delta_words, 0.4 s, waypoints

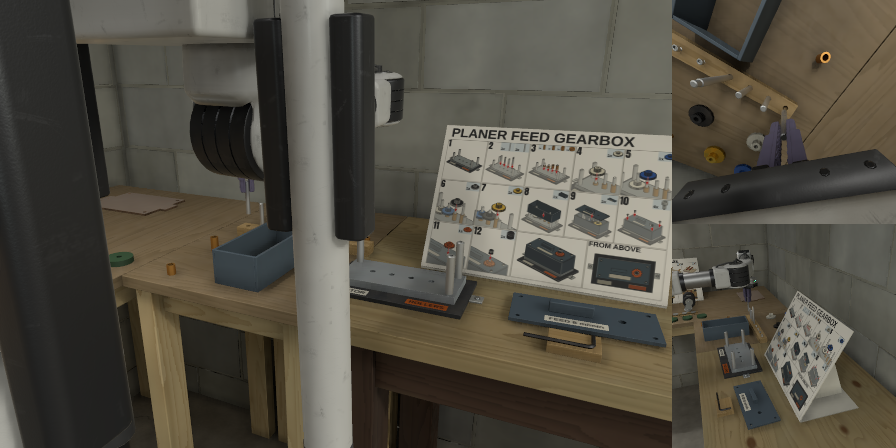R -206 278 1148, 0 100 0, -94 0 -33, 9. Base. Camera 399, 0 31 95, 100 1 0

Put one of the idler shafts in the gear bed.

R right 46 up 52 near 44 cw 7 close 9 B500500500
